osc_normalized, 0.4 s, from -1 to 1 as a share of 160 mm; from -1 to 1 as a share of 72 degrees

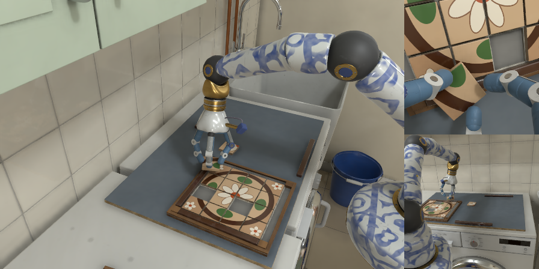R 604 93 77, -8 26 -96, 68 72 14, 39, tips 0 -31 146, 20 11 144, -24 17 146. Base. Camera 307 768 651, 36 -75 -55, -90 -44 2

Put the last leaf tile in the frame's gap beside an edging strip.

[-0.095, 0.226, 0.000, -0.005, 0.017, 0.425, 0.66, 0.000, 0.000, 0.000, 0.000, 0.000, 0.000, 0.000, 0.000, 0.000, 0.000, 0.000, 0.000]
